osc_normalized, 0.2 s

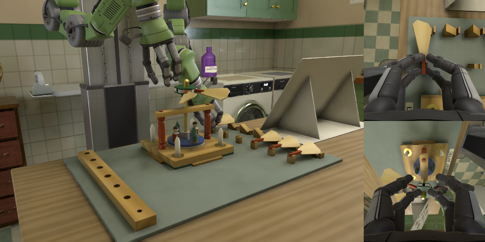R 442 -59 226, 0 26 -96, -100 0 0, 47, tips 18 -31 146, 18 32 147, -18 15 147, -18 -14 147. L 350 172 47, 0 51 -86, 100 1 0, 1, tips 18 11 143, 18 -7 144, -18 -10 146, -18 8 146. Base. Camera 1112 -437 309, -82 52 -25, 54 84 -1

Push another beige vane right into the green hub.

[0.000, 0.000, 0.000, 0.000, 0.000, 0.000, 0.26, 0.000, 0.000, 0.000, 0.000, 0.000, 0.000, 0.000, 0.000, 0.000, 0.000, 0.000, 0.000, 0.006, 0.010, -0.003, -0.080, -0.019, -0.016, 1.00, 0.000, -0.143, -0.101, 0.000, 0.176, -0.165, 0.000, 0.164, -0.169, 0.000, -0.165, -0.175, 0.000, 0.000, 0.000]
